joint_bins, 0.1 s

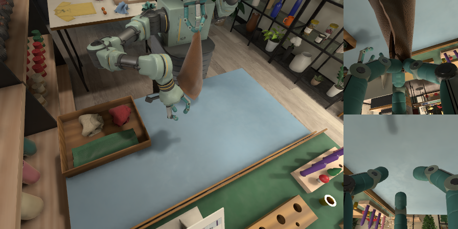R joints 94 56 -80 97 -112 97 61, 549 -283 171, 23 29 -93, -66 75 7, 40, tips 0 -28 147, 24 14 147, -24 14 147. L joints 138 -5 -78 93 -110 122 162, 338 -122 401, 45 0 -89, -17 98 -9, 1, tips 0 11 144, 7 -2 142, -3 -5 142. Torso joints 286. Base. Camera 914 -519 742, -52 29 -81, 41 91 6

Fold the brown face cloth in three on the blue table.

128 128 128 128 128 128 128 72 128 128 128 128 128 128 128 128 128 123 133 126 132 128 127 127 0 128 128 128 128 128 128 128 128 128 128 128 128 128
